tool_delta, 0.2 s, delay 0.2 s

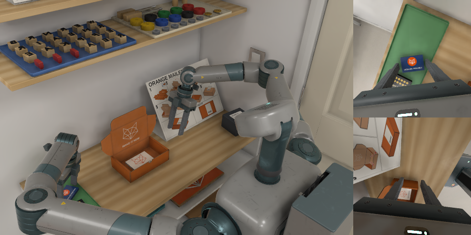R 11 938 1256, -20 96 -19, 69 0 -73, 60. L -415 1026 952, -17 98 5, 27 0 96, 91. Base. Camera 1055, 1 57 82, 100 -2 0

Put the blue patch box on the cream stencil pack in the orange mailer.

R500500500500500500500 L499500507500500500500 B500500500
